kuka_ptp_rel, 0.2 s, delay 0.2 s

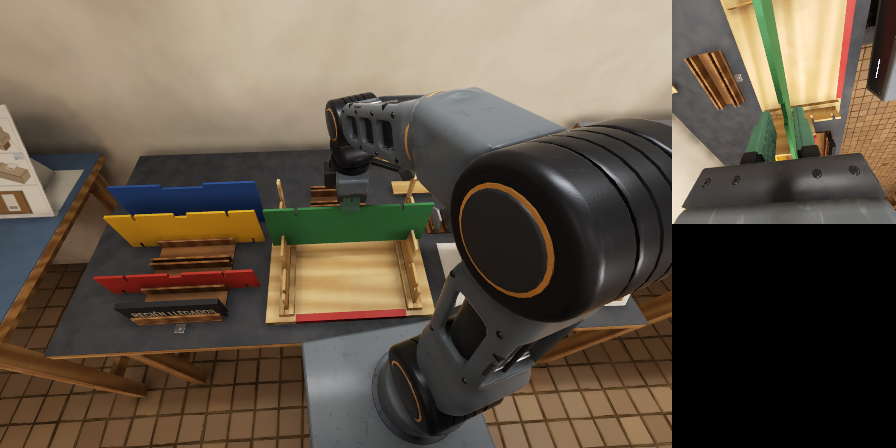R joints -11 0 121 0 59 107, 398 63 252, 0 0 -100, -99 11 0, 24. Torso joints 462. Base. Camera 12 154 720, 58 -10 -81, -17 -99 0

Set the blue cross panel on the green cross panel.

PTP_REL {A1 -3.49, A2 3.61, A3 -5.30, A4 2.98, A5 0.38, A6 2.43}
